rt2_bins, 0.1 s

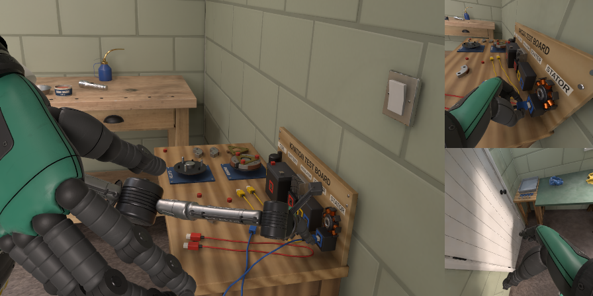R 438 -320 445, 71 34 -62, 20 -94 -29, 96, tips 15 -12 123, 21 106 124, 4 106 125, -13 107 122, -28 104 102. L 721 257 53, 66 19 -73, 24 -97 -3, 4, tips 14 -34 123, 16 -60 125, 6 -46 62, -10 -43 56, -22 -42 51. Base. Camera 468 -577 598, 5 93 -36, 100 -4 3

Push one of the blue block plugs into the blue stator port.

0 128 128 128 128 128 128 0 128 128 128 128 128 128 128 128 128 128 128 128 128 128 128 129 128 128 128 134 128 255 128 128 128 128 128 128 128 128 128 128 128 128 128 128 128 128 128 128
